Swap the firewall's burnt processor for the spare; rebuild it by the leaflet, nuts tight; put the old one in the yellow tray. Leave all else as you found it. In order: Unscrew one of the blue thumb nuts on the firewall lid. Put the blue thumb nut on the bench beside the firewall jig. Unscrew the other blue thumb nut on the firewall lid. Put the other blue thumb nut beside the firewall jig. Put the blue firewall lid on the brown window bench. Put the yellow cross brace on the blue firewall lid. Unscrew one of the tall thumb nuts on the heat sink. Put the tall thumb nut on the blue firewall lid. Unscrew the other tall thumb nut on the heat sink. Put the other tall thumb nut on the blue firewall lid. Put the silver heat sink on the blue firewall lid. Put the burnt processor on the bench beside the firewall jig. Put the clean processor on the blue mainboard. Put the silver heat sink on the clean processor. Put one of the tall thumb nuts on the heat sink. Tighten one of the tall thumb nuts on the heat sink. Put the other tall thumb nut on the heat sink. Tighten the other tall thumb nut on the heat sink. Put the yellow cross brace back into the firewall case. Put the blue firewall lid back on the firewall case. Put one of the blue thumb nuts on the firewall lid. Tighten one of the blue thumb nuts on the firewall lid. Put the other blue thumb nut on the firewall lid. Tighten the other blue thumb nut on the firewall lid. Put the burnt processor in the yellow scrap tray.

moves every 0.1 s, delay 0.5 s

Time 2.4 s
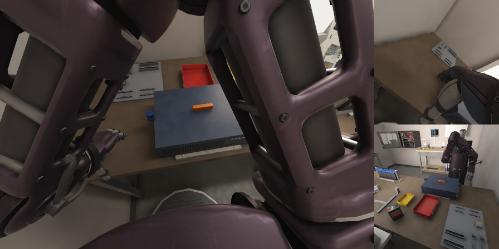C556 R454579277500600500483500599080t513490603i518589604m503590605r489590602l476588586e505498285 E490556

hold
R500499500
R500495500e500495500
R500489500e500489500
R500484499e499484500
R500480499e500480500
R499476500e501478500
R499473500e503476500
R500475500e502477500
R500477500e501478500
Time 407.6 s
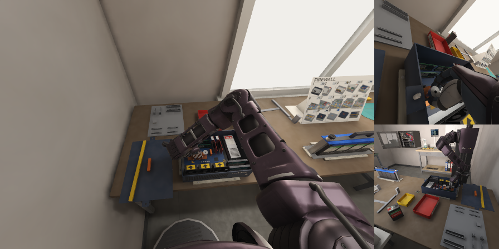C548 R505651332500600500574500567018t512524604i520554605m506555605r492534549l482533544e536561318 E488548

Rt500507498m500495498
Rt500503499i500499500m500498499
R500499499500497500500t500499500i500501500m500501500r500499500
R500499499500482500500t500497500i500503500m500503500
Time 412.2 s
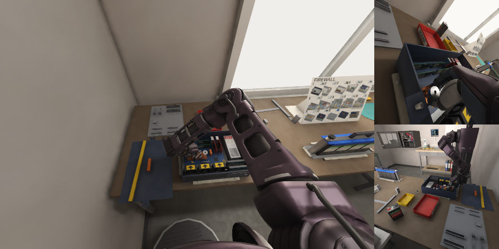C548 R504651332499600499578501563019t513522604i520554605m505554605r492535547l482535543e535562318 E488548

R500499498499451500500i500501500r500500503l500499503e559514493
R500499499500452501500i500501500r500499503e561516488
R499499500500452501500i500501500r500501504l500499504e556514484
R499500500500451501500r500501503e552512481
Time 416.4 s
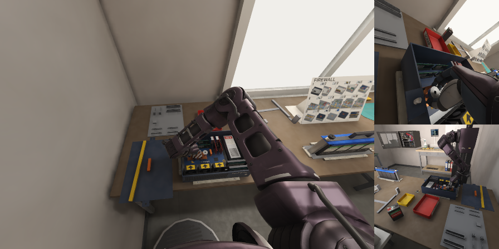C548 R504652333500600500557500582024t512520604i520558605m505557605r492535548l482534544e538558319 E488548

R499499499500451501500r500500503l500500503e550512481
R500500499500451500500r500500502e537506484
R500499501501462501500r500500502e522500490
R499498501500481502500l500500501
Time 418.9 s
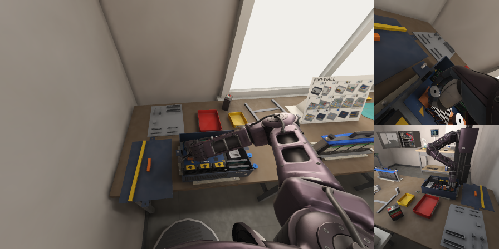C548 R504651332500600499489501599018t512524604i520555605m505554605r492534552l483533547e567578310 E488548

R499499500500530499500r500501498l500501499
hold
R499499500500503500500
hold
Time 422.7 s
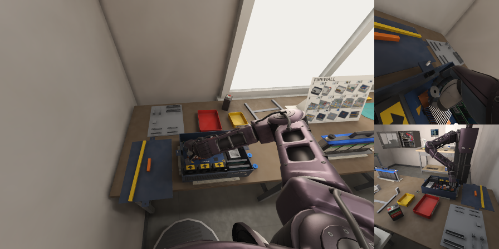C548 R504651332500600499466500594019t511523604i520555605m505554605r492533552l483533547e571576309 E488548

R500499500501550499500e443475506
R500499500500538499500e463488501
R499499500500518499500
Rm499494498r499501499l500501499
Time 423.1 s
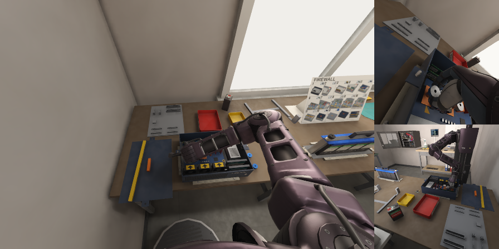C548 R504652332499600499528501596018t511525603i519556605m505555605r492533550l482534545e549568317 E488548

hold
hold
hold
hold
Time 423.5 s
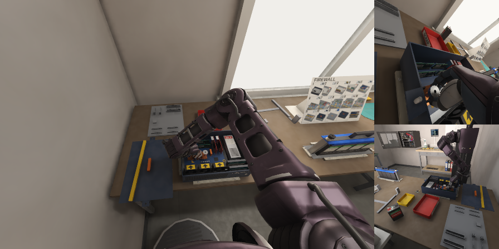C548 R505651332500600500577500564018t512524604i519555605m506554605r492534548l482533544e535562318 E488548

R499499501
hold
hold
Rt504512497r500501500l500501500
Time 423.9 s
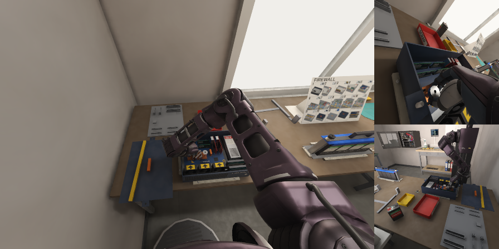C548 R504651332500600500577500563018t511524604i519555605m505554605r491535547l482534543e534562318 E488548

Rt502506499i500497499m500497499
R499499500500497500500t500499500i500501500m500501500r500499500l500499500
R499499500500480500500t500498500i500503500m500503500r500499500l500499500
R499499500500462500500t500497500i500503500m500503500e511485502
R500500499500453500500t500499500i500501500e519489501
R500500498500451500500e539501499
R500500498500452500500e556512495
R500500499500451501500e562519489
R500499499500451501500t501500500i500501500m500502500r500500502l500500502e562516484
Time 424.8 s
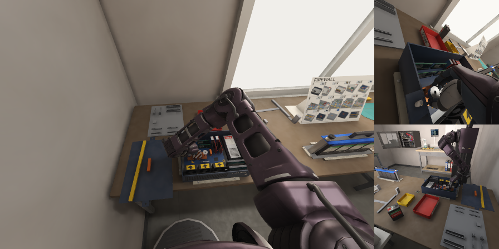C548 R504651333500600500564500577023t511521604i519557605m504556605r491535547l481534543e537559319 E488548

R500500499500451500500t501499500r500499505l501499502e553513482
R500500499500452500500e541509483
R500499500500455501500m501501500r500500503l501498503e528504487
R500499500500471501500i500501500r500501503l500500504
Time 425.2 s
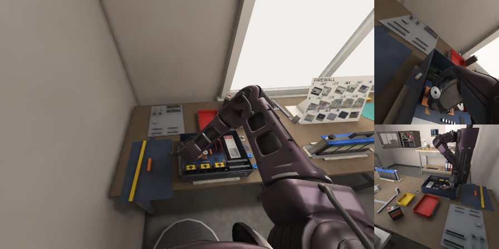C548 R504651332500600499500501600024t511520604i519558605m504557605r491535547l481534543e556562317 E488548

R499499501501489501500
Rr500500502l500500502
hold
Rt501504500i500497500m500495500r500499501l500500501
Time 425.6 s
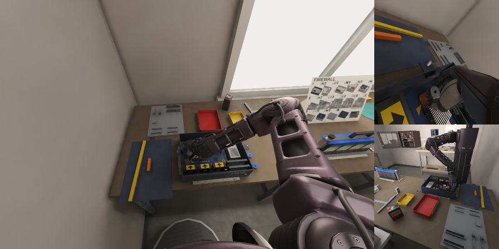C548 R504651332501600499435501576026t512519604i519558605m505559605r492534552l482533545e573565310 E488548

hold
Rt500504500m500495500
Rt500498500i500497500m500495500
Rm499500500
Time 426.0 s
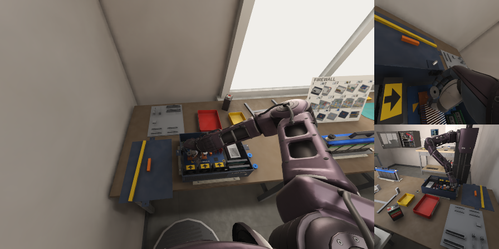C548 R504651333500600500422500563027t512519604i519559605m505559605r492534555l482533549e574565310 E488548

R499499499499501500500i500497500m500501499
R500500498499504500500t501506499i501500500m500497499
R500500498500520500500t501511498i500498499m500494498r500500498l501500498
R500500499500537500500
R499500499500547500500t501506499m500496499r500500497e491527498
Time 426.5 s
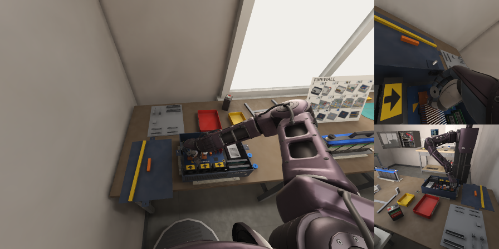C548 R504651333500600500422500563022t512520604i519556605m505554606r492533555l482533550e574565310 E488548

R498499499501549500500t502507499i499497500m500496499l501500498
R498499499501547499500t503508498i499496499m500495498r500500498e476522504
R497500498500544499500t503511497r500500498l500500498e463504513
R496501498500545500500t504512497i499495499m500494498r500500498l500500498e440471526
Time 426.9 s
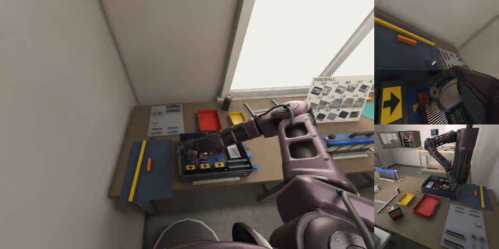C548 R504651332500600499436500577019t512523604i520555605m505554605r492533554l482533549e574570308 E488548

R497500499500547500500t504512497r500500498e426452527
R499499501501549499500i499494498m500492497r500500498l500501498e430460516
R499499501501549498500r500501498e443478505
R498499501500535499500t505512497e467488501
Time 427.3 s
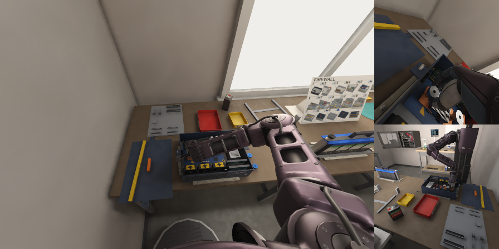C548 R504651332500600499498501600018t511523604i520555605m505553605r492533552l483533546e564577311 E488548

R498499501500517500500
hold
hold
R499500499i500495499r500501499l500501499
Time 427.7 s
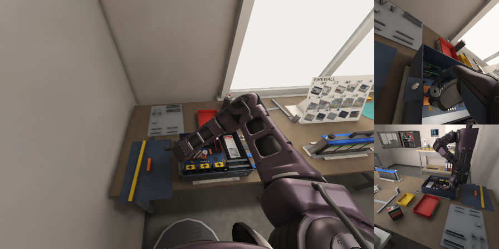C548 R505651332499600500561501579017t511524604i519555605m506553605r492533549l482533544e538562319 E488548

hold
hold
hold
Rm499493497r499501499
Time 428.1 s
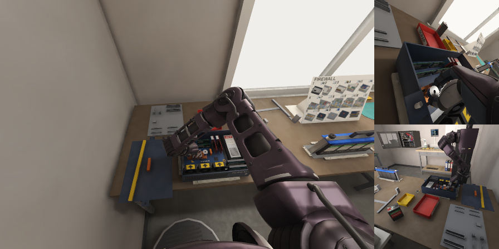C548 R504651332500600500578501563017t511523604i519555604m506553605r492534548l482534543e534561319 E488548

R499500499
hold
hold
hold
R498499501t502508498i499497499m500496499
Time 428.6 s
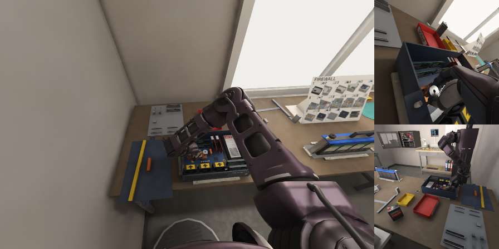C548 R505651332500600500578500563017t512524604i520555605m506553605r492535547l482535543e535561319 E488548

R498499502500496500500t500501500i500499500m500499500
R498499502500480500500t500498500i500502500m500502500
R498499501501462500500t501497500i500504500m500504500e508488501
R499500500500453500500e520489501
R500500498499452500500t500499500i500501500e539501499
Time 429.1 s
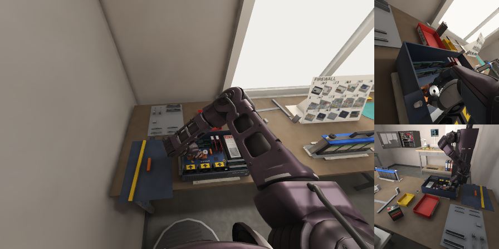C548 R505651332500600500578500563017t513524604i520555605m505552605r491536547l482535542e535561318 E488548

R500500498500451500500e557512495
R500499499500451501500e562517489
R500500499500451501500m500502500r500499502l500500501e560517484
R500499499501451500500m500502500r500498502e552513482
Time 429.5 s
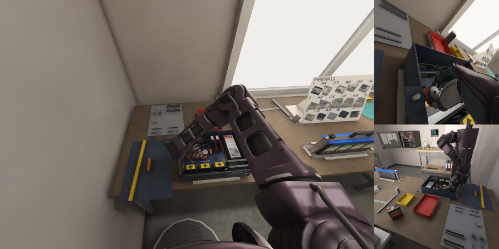C548 R504651333500600500550500587024t513520604i520558605m505556605r491536547l482535542e539558319 E488548

R500499499501451500500i500501500m500502500r500499505l500498504e543510482
R500499500500455501500l500499503e529503487
R500499501500472501500r500500503l501499505
R499499501500489501500m500501500r500500502
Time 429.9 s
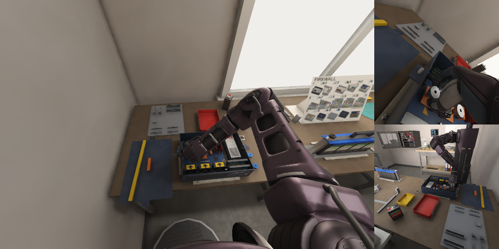C548 R504651332500600499481501598025t513520604i520558605m505557605r491536547l482535543e562563315 E488548

Rl501499502
Rr500500502l500500501
Rl500500501
Rr500500502
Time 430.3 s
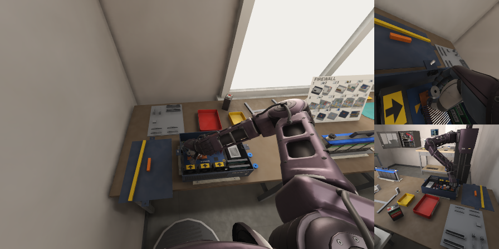C548 R504650332500600500425501566027t513519604i520559605m505559605r491534552l481534546e574564310 E488548

hold
R499500499
hold
hold
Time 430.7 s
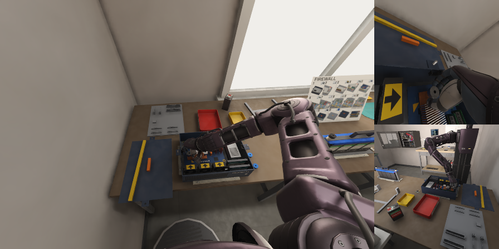C548 R504650333500600500422500563027t513519604i520559605m505560605r491534554l482533550e574564310 E488548

Rt500505500i500497500m500495500
hold
Ri500497500m500495500
Rt500499500i500497500m500495500
Rt500500499i500501501m500499500
R499500498500504500500t501507499i500499500m500498499r500500499
R500500498500520500500t501513497i499496499m500496498r500500497l501500498
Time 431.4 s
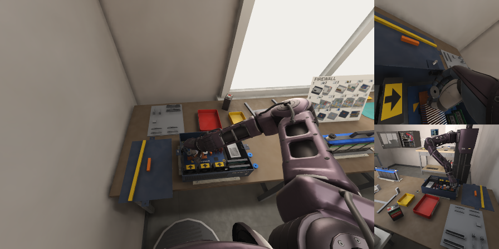C548 R504650332500600500423500563022t513522604i520557605m505556605r491534555l482533550e574564310 E488548

R499499499500538500500t501509498i499497499m500496498
R499499499501547500500t502509498i499497499m500495498l501500498
R498499499501548500500t503509498i499496499r500500498l501500498e481525502
R498499499501544500500t503511497i500495499m500495498r500500498
R498499499500540499500t503512496i500494498m500494497r500500498l500500498e471509509
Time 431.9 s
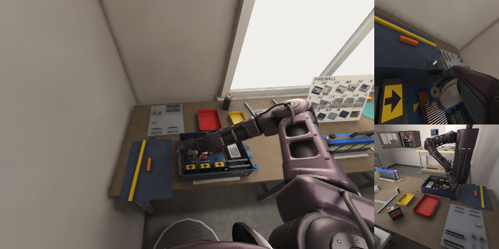C548 R504651332500600499430500572019t512524604i520556605m505555605r491534554l482533549e575566309 E488548

R497500498499539500500t503513496r500500498l500500498e451478522
R497500499500543500500t503514496i499493498m500493497r500500498e430454528
R499499501501547499500t504512497m500492498r500501498l500501498e427455520
R499498501501550498500r500501498e438472508
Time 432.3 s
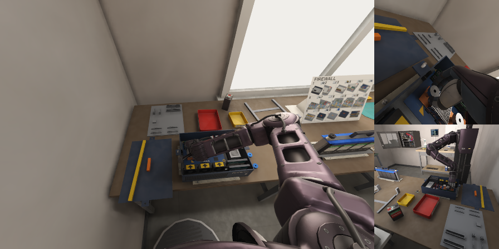C548 R504651332500600500489500599018t511524604i520556605m505554605r492534552l483533547e569577309 E488548

R499498501501543499500e458484502
R499499500500524500500t505514496r500501499l500501499
hold
hold
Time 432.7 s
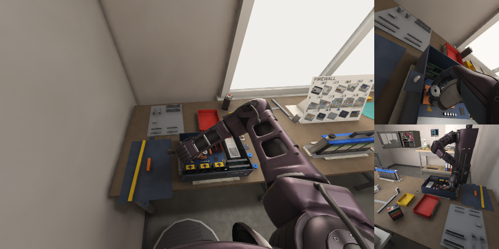C548 R504651332499600499547501588017t511525604i520556605m505554604r492534549l482533544e545565318 E488548

Rt503512497i499495499m500495498
R499499501501497499500t501505499i499498500m500498499
R499499501501480499500t500499500i500501500m500501500
R499499501500462500500t500497500i500503500m500503500e508486501
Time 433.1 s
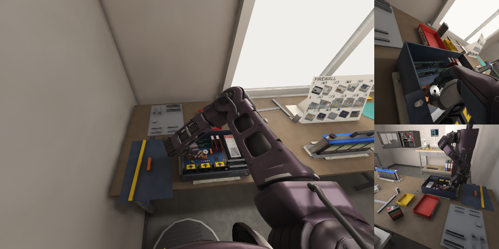C548 R505650332499600500577501563017t512524604i520555605m505553605r492535548l482535543e535560318 E488548

R499499500500453500500t500497500i500504500m500504500e520488501
R499500499499451500500i500502500e540502499
R500500498499451500500i501500500e557512495
R500499499500451501500t500499500i500499500m500502500r500499502l500500501e562517489
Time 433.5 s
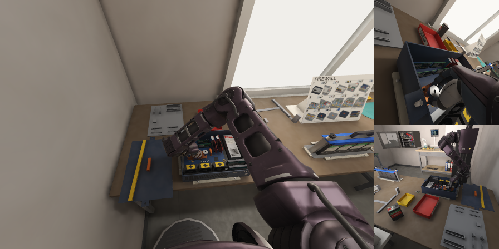C548 R505650332500600500570500571019t512523604i520556605m505554605r492535548l482535543e536560319 E488548

R500500498500451501500i499500500r500499504l500498504e561517484
R500500499500451501500i499501500r500499503l500499503e553512482
R500499500501451501500i500501500r500500505e541508483
R500499500501455501500r500500504l500500501e529502487
